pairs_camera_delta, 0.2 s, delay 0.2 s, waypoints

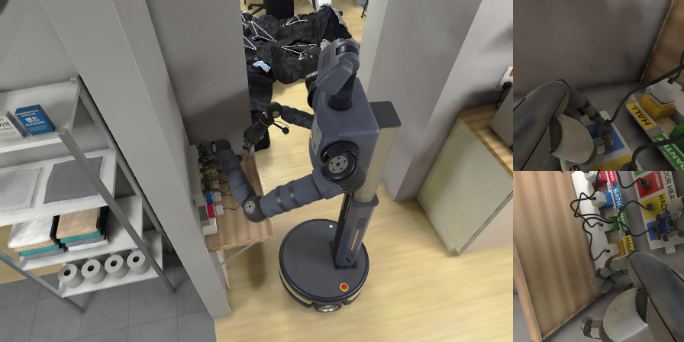R -21 -124 1675, -20 39 90, -69 59 -42, 42, tips 15 18 124, 24 76 126, 6 75 125, -10 40 66, -21 39 60. L -245 -54 1562, -60 56 57, 3 73 -69, 6, tips 17 -32 125, 16 -62 126, 7 -45 62, -11 -43 56, -22 -42 51. Base. Camera 1385, -6 -63 -78

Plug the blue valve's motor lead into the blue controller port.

R: position x=+0 y=+0 z=+0 rotation rx=+0.0 ry=+0.1 rz=-0.2 grip=-1 thumb thumb_x=+1 thumb_y=+0 thumb_z=+0 index index_x=+0 index_y=+1 index_z=+0 middle middle_x=+0 middle_y=-1 middle_z=+0 ring ring_x=+0 ring_y=+0 ring_z=+0 little little_x=+0 little_y=+0 little_z=-1 | L: position x=+0 y=+0 z=+0 rotation rx=-0.3 ry=-0.5 rz=-0.1 grip=+4 thumb thumb_x=+0 thumb_y=+3 thumb_z=+0 index index_x=-1 index_y=-4 index_z=+0 middle middle_x=+0 middle_y=+0 middle_z=+0 ring ring_x=+1 ring_y=+0 ring_z=+0 little little_x=+0 little_y=+0 little_z=+0 | base forward=+0 left=+0 turn_left=+0.1
